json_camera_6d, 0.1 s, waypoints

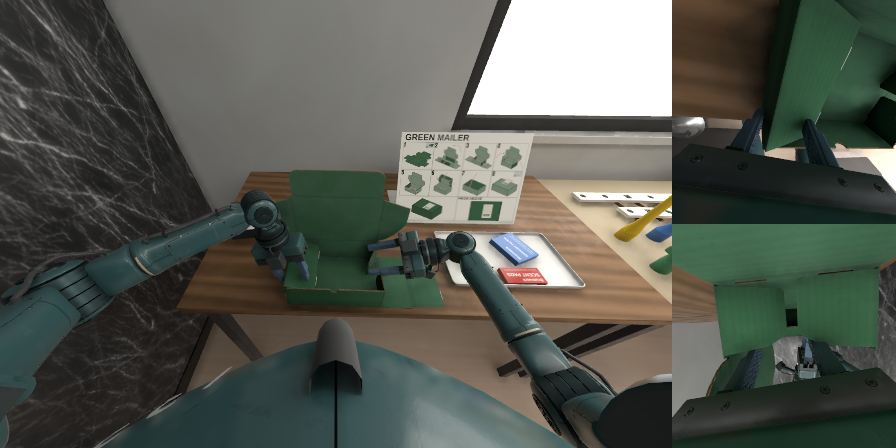R 99 94 594, -94 18 29, -3 80 -60, 62. L -105 131 561, 21 77 60, 98 -13 -17, 52. Base. Head 0 45. Camera 564, 0 -71 -71
{"right": {"position": [0.099, 0.094, 0.594], "rotation": [0.337, 0.577, 0.744, -0.030, 0.796, -0.604], "gripper": 0.062}, "left": {"position": [-0.105, 0.131, 0.561], "rotation": [0.053, -0.618, 0.785, 0.976, -0.134, -0.172], "gripper": 0.052}, "base": [0.000, 0.000, 0.000], "head": [0.000, 0.787]}

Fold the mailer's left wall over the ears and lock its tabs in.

{"right": {"position": [0.102, 0.106, 0.610], "rotation": [0.374, 0.590, 0.715, -0.036, 0.780, -0.624], "gripper": 0.062}, "left": {"position": [-0.107, 0.141, 0.574], "rotation": [0.047, -0.507, 0.861, 0.998, -0.007, -0.058], "gripper": 0.047}, "base": [0.000, 0.000, 0.000], "head": [0.001, 0.786]}
